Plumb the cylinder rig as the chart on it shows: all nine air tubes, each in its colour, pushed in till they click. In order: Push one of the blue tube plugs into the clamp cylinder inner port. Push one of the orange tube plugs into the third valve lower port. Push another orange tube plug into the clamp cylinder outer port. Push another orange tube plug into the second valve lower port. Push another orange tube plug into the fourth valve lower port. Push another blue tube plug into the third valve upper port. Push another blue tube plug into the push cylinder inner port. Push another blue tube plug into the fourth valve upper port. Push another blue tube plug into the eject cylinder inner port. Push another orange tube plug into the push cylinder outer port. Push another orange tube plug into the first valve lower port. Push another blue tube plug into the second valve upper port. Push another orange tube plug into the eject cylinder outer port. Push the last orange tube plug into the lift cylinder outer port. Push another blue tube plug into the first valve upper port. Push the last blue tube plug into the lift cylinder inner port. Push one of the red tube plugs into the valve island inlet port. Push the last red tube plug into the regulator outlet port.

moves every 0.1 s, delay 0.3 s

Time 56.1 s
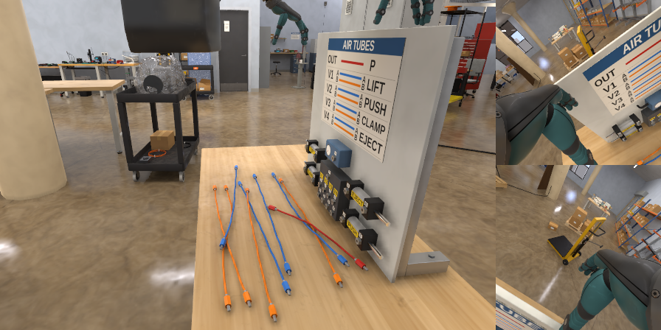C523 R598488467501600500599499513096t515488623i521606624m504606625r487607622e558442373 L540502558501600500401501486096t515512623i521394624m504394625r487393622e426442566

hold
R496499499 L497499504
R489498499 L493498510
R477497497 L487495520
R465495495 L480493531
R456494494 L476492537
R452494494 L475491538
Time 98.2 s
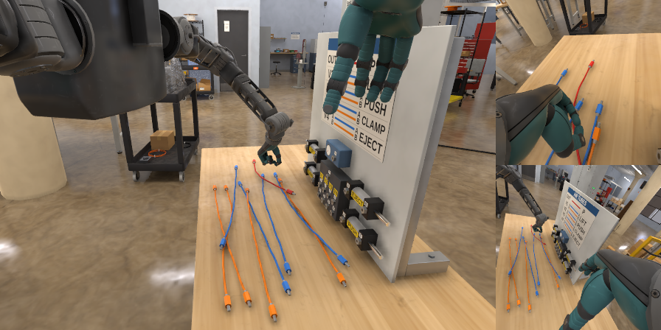C523 R532516342486598510559500580096t515488623i521606624m504606625r487607622e442486292 L529625546537593503573473437000t517463611i521453602m506456568r490459560e470519564

Lt501501496i498489505m500500502r500501503
Lt501507497i498487502m500500502r500501503
Lt501509500i499489500m500500502
Li499494500m500500502r500500501
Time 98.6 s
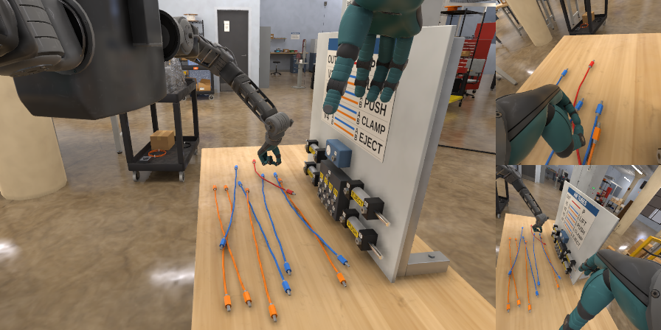C523 R532516342486598510559500580096t515488623i521606624m504606625r487607622e442486292 L529625546537593503573473437000t517461608i519449607m506457571r490459563e470519564

Lt500502499m500500502r500500501
hold
hold
hold
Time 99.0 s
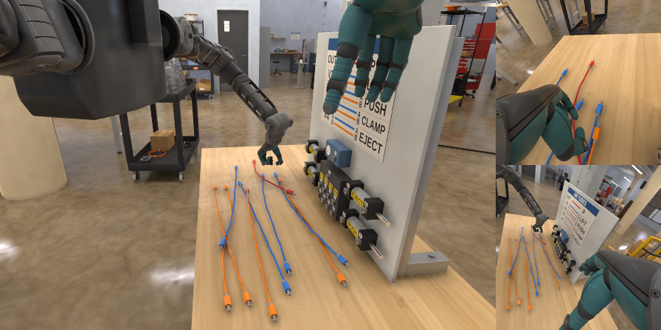C523 R532516342486598510559500580096t515488623i521606624m504606625r487607622e442486292 L529625546537593503573473437008t518470607i518436608m506457574r490460566e470519564

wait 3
L497495500
L493489499
L488480499
L484474498
L486476498
L490483498
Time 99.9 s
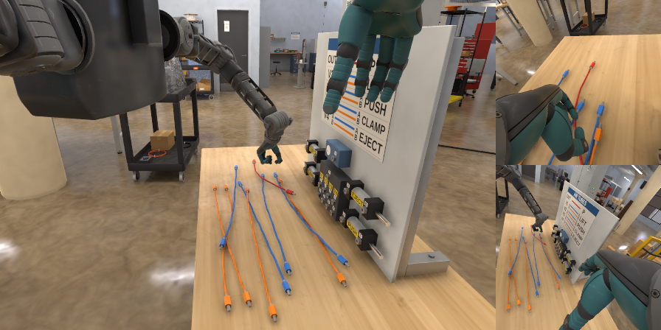C523 R532516342486598510559500580096t515488623i521606624m504606625r487607622e442486292 L528622546537593503573473437008t518469606i518436608m506457574r490460566e470516565

L494492499
hold
L500500500
hold
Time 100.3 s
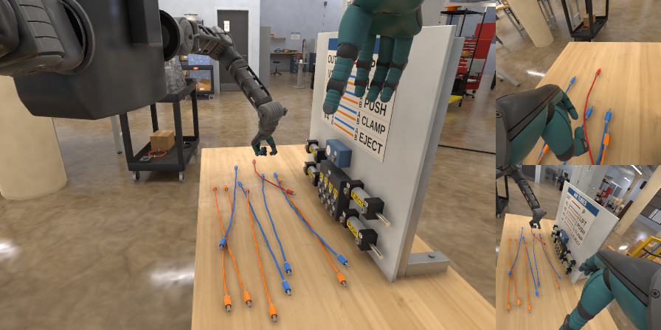C523 R532516342486598510559500580096t515488623i521606624m504606625r487607622e442486292 L522613545537593503573473437008t518469606i518436608m506457574r490460566e470503567

hold
hold
L502502499500497500500
L505505498500494501500
L509510497501490501500
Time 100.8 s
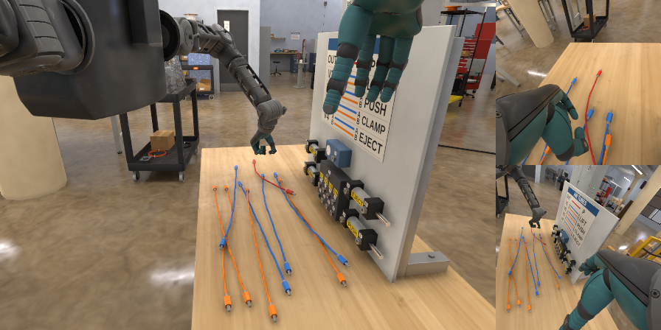C523 R532516342486598510559500580096t515488623i521606624m504606625r487607622e442486292 L522612545537593503573473437008t518469606i518436608m506457574r490460566e470502567

L512513496502486501500
L512515494501483501500
L512516494501482501500
L512517495502481501500
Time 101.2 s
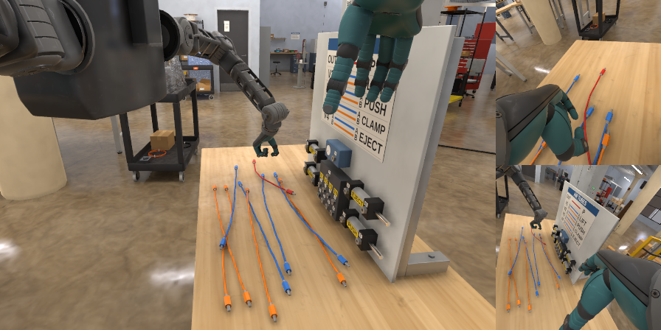C523 R532516342486598510559500580096t515488623i521606624m504606625r487607622e442486292 L524615545535593508580474445008t518469606i518436608m506457574r490460566e470509566

L513517494501482501500
L516517494501483501500
L517518496501484501500
L514521496501488501500
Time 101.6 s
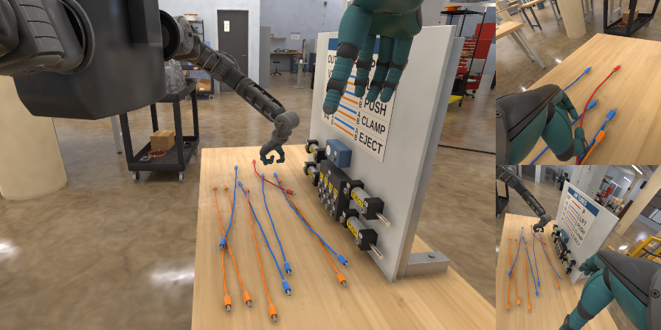C523 R532516342486599510559500580096t515488623i521606624m504606625r487607622e442486292 L529622542530594519592477469008t518469606i518436608m506457574r490460566e472525561

L509523498501492501500
L505519499
L502513500
L500507501500500499500
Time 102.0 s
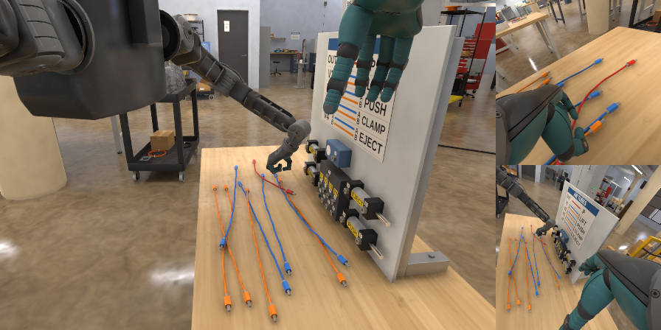C523 R532516342486599510559500580096t515488623i521606624m504606625r487607622e442486292 L536631541523594525597479488008t518469606i518436608m506457574r490460566e477538553

hold
hold
hold
L500503504500499500500
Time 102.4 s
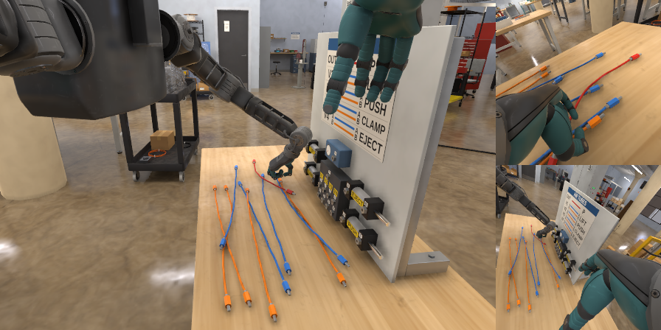C523 R532516342486598510559500580096t515488623i521606624m504606625r487607622e442486292 L536636541523594526597479490008t518469606i518436608m506457574r490460566e478543549

L501507509
L501511513500498500500
L501513514500497500500
L500514509
L500512503
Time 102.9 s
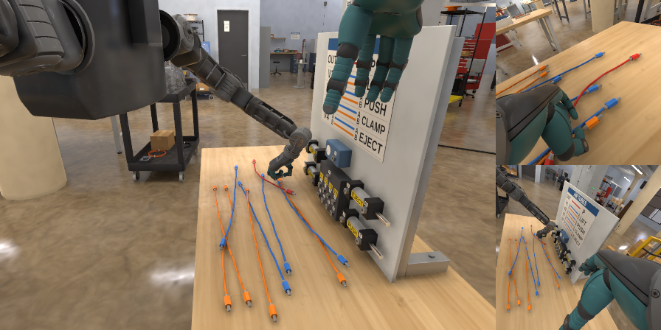C523 R532516342486598510559500580096t515488623i521606624m504606625r487607622e442486292 L536637543523594526597479491008t518469606i518436608m506457574r490460566e478543549

L500509501
L500506501
L500503500
hold
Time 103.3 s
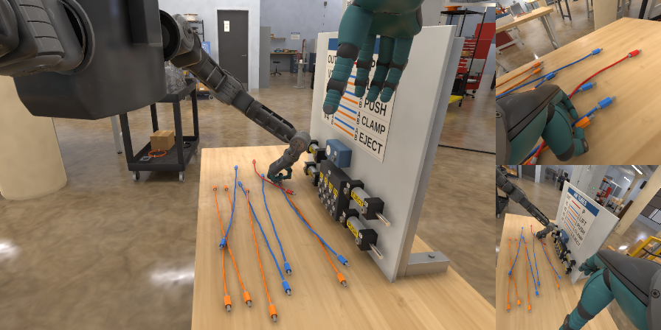C523 R532516342486598510559500580096t515488623i521606624m504606625r487607622e442486292 L537643547522594527598479494008t518469606i518436608m506457574r490460566e479546547

hold
Lt500496501i501504501
hold
Lt500496500i500504500
Lt500502499i500505500
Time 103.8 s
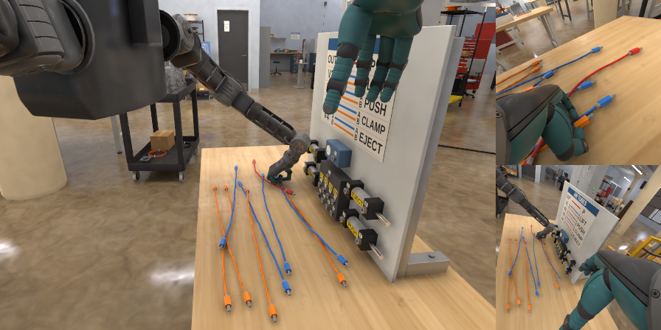C523 R532516342486598510559500580096t515488623i521606624m504606625r487607622e442486292 L536644547522594527598479494008t518469606i518436607m506457574r490460566e479546546

Lt500499498i500503499
Lt501491495i502509495m500500498r500500498
L501501500t502481490i503515490m500500497r500500497
Lt503477487i504519487m500500497r500500497
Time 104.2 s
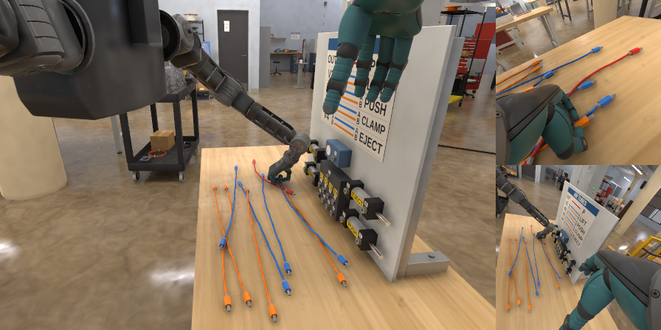C523 R532516342486598510559500580096t515488623i521606624m504606625r487607622e442486292 L536644547522594527598479494005t518468607i518440608m506457574r490460566e479546546

Lm500500497r500500497
Li503519488m500500497r500500497
Lt502481488i503517490m500500497r500500497
Lm500500497r500500497
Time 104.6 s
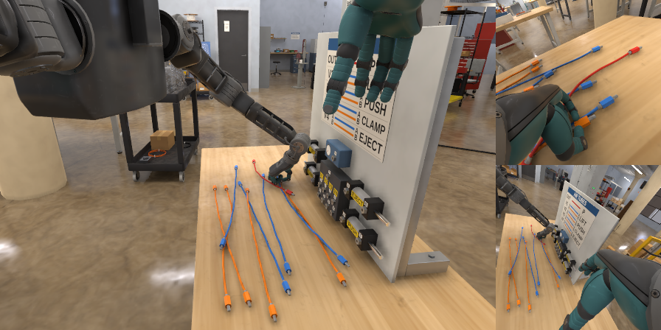C523 R532516342486598510559500580096t515488623i521606624m504606625r487607622e442486292 L537645547522594527598479494002t518467606i520442607m506457571r490460563e479546546

Lt503478486i504518488m500500497r500499497
Lt503476485i504520487m500500497r500499497
Lm500500497
Lt503476484m500499498r500499499
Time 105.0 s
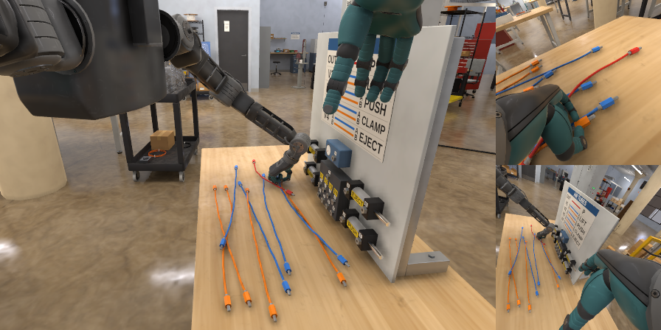C523 R532516342486598510559500580096t515488623i521606624m504606625r487607622e442486292 L537644547522594527598479494002t518467607i519442607m506456567r490460560e479546546

Li504521486m500499498r500499499
L500499500
L500494500
L499487500500501500500
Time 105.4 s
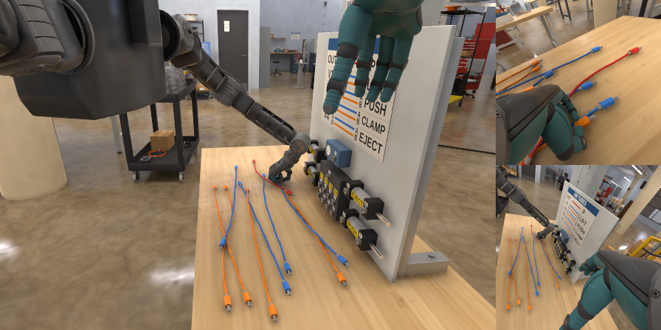C523 R532516342486598510559500580096t515488623i521606624m504606625r487607622e442486292 L537644547522594527598479494002t518466607i519442607m507456564r490459557e479546546

L497479501500505499500
L492474501499511499500t502479486i503518488m500499500r500499499
L487473501499518499500t502483490i503515491m500499499
L485475500499523498500t502485491i502513492
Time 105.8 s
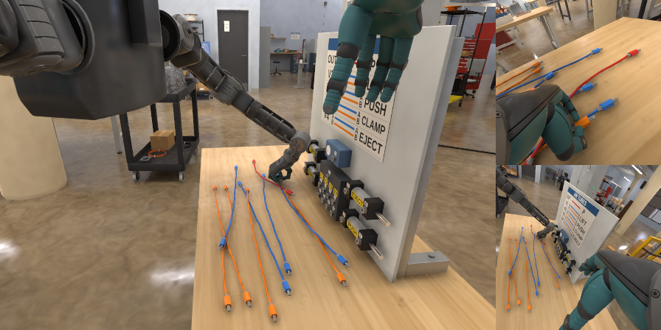C523 R532516342486598510559500580096t515488623i521606624m504606625r487607622e442486292 L537642547523594527597479493002t518466608i519442608m507455563r490458556e479545548

L486479500498527498500t502483490i503515491
L489483501498528499500t502481488i504517489
L494487502498528499500t503479486i504519487m500500501
L498491502497528499500t503477484i505520485
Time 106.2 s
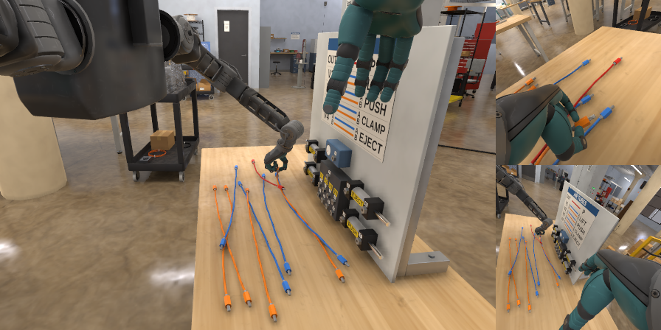C523 R532516342486598510559500580096t515488623i521606624m504606625r487607622e442486292 L532630547531593519592476470003t518466608i518442608m506454562r490457555e473532558

L500493502497528499500t503476484i505521485
L502496503497527499500t503477485i505520486
L506501503497527499500t502481488i504517489m500500499
L510505504497528499500t501485491i503513492m500500498r499499499
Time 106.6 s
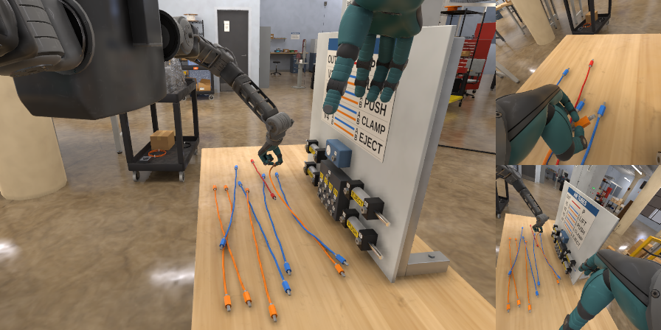C523 R532516342486598510559500580096t515488623i521606624m504606625r487607622e442486292 L530625547537593502571473435003t518466608i518442608m506454562r490457555e470518564

L514509504497527499500t501486492i503512493m500500499
L517510505498524499500t501484490i503514491r500500501
L520511504499518500500t501482489i501516489m500500501
L523511504499512500500t503481488i498517488
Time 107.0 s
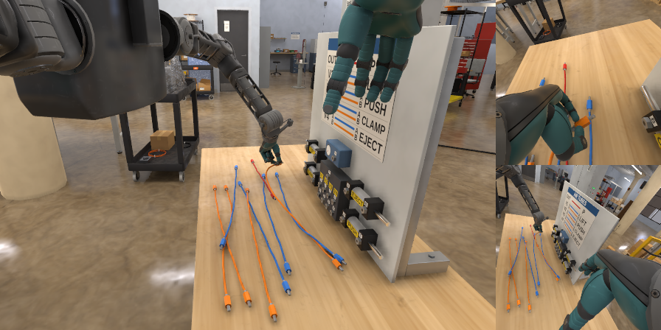C523 R532516342486598510559500580096t515488623i521606624m504606625r487607622e442486292 L532625547535592483539469413003t518466608i518442608m506454562r490457555e470511566

L525511503t504484491i501515491
L522509503t504485491i501514491r500500499
L515506502t504487492i502512492
L509503501
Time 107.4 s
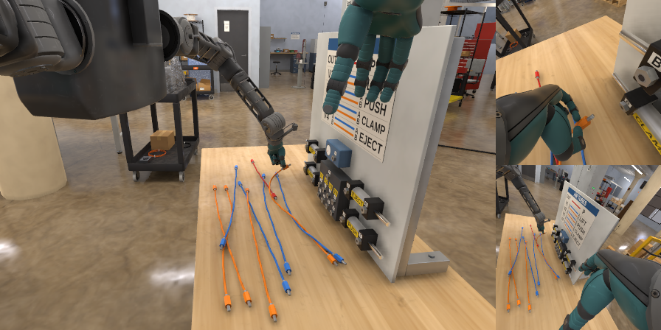C523 R532516342486598510559500580096t515488623i521606624m504606625r487607622e442486292 L540630549528592471513467407002t515466607i520442608m506454562r490457556e470515565

Lt502488493i500511493
L501501500r500500501
hold
Lt501492496i501506497
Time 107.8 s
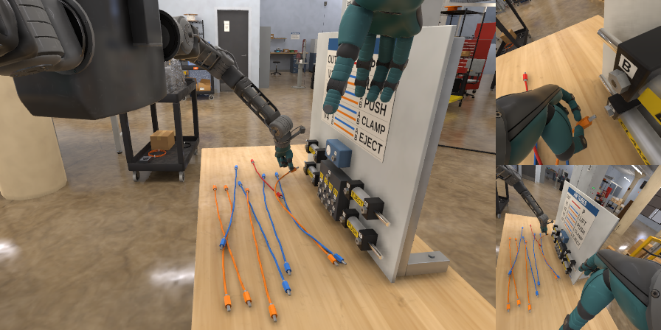C523 R532516342486598510559500580096t515488623i521606624m504606625r487607622e442486292 L547632549528592471512467407002t518466607i524443608m506454562r490457555e471522563

Lt501490495i502508496
Lt499500503i500501503m500502512r500503510
Lt500498502
Lt500501501i500499501r500502508
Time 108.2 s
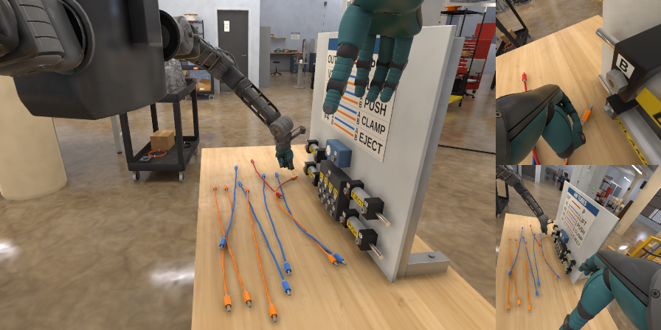C523 R532516342486598510559500580096t515488623i521606624m504606625r487607622e442486292 L547633549528592471512467406000t518460604i520448605m506454562r490457556e471523563

Lt501495497i501504497m500500502r500500502
Lt500498498i500501498
Lt500505500i499493500
Lt500510501i498488501m500500501
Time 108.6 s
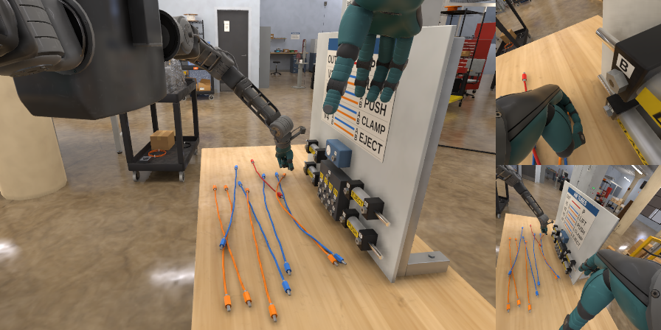C523 R532516342486598510559500580096t515488623i521606624m504606625r487607622e442486292 L547633549528592471512467406000t518460607i519448608m507457573r490460565e471523563

Lt500510501
Lt500506500
hold
hold
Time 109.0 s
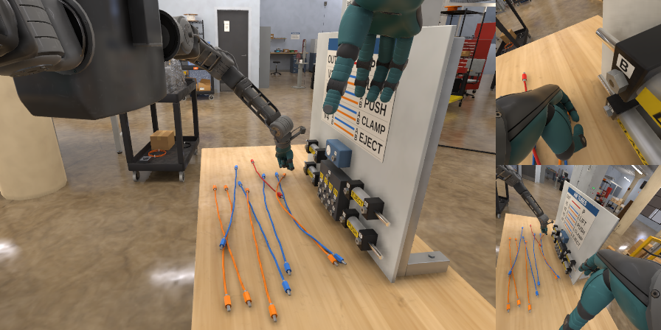C523 R532516342486598510559500580096t515488623i521606624m504606625r487607622e442486292 L547633549528592471512467406003t518466606i518439608m507457574r490460566e471523563

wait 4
L500499500
L497494500
L493488499
L488480498
L485474498
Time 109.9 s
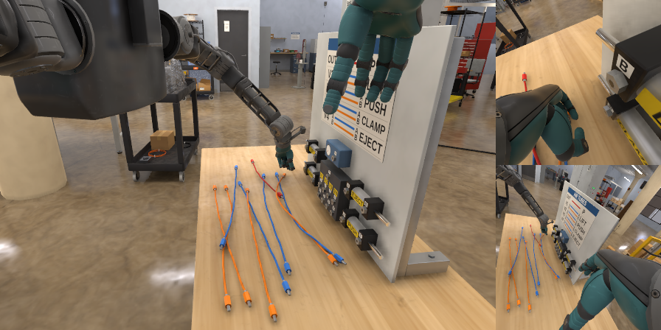C523 R532516342486598510559500580096t515488623i521606624m504606625r487607622e442486292 L547632549528592471512467406008t518470606i518436608m507457574r490460566e471522563

L486477499
L490484499
L494492499
hold
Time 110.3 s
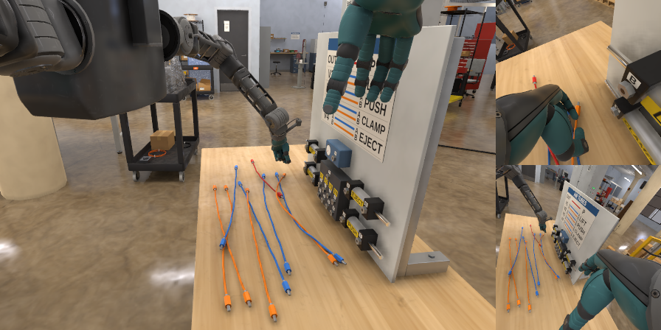C523 R532516342486598510559500580096t515488623i521606624m504606625r487607622e442486292 L542623549528592471512467406008t518470606i518436608m507457574r490460566e470512566

hold
L501500499500501500500
hold
L500500500500500500500
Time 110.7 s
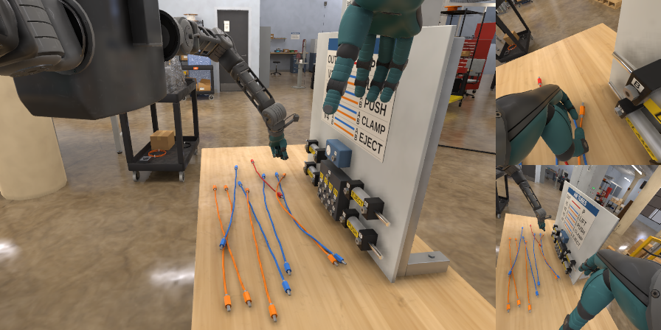C523 R532516342486598510559500580096t515488623i521606624m504606625r487607622e442486292 L540620549528592471512467406008t518470606i518436608m507457574r490460566e470506566

L497501501500497500500
L495501501500494500500
L491501500501490500500
L487501500502486500500
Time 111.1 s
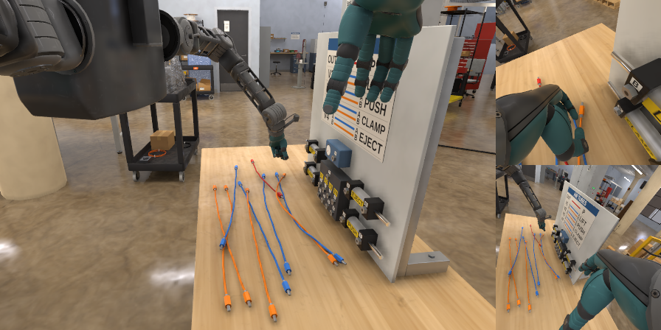C523 R532516342486598510559500580096t515488623i521606624m504606625r487607622e442486292 L540620549528592471512467406008t518470606i518436608m507457574r490460566e470506566

L485501500502484500500
L484502500501483500500
L485502500501482501500
L486502500501482501500
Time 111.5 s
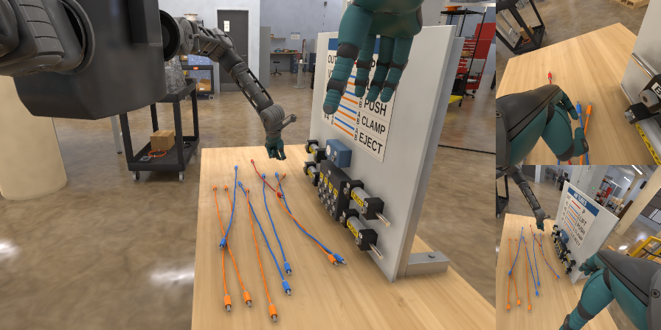C523 R532516342486598510559500580096t515488623i521606624m504606625r487607622e442486292 L536620549533592478528468409008t518470606i518436608m507457574r490460566e470506567

L490502500502483501500
L493503501502482501500
L497504501501482501500
L499504502501482501500
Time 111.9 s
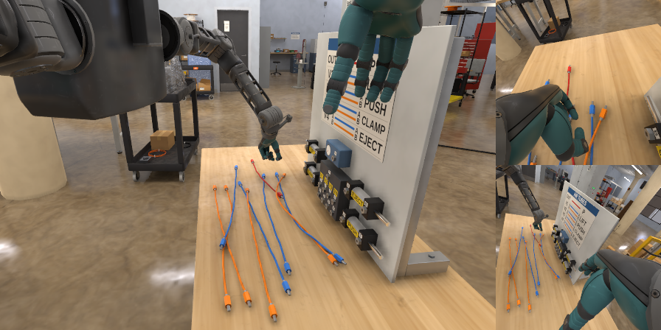C523 R532516342486598510559500580096t515488623i521606624m504606625r487607622e442486292 L530621550537592489551470419008t518470606i518436608m507457574r490460566e470507566

L499504502501483501500
L500504502502483501500
L500504502502482501500
L500504501501482501500
